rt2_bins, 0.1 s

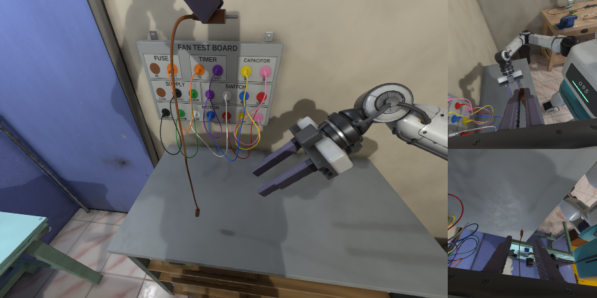R 403 -88 197, -6 70 -71, -100 -8 1, 48. L 381 18 511, -12 -70 -71, -98 18 0, 11. Base. Head 0 40. Camera 155 0 503, 77 0 -64, 0 -100 0

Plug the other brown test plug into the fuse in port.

0 123 132 127 129 128 128 158 128 128 128 128 128 128 255 128 128 128 128 128
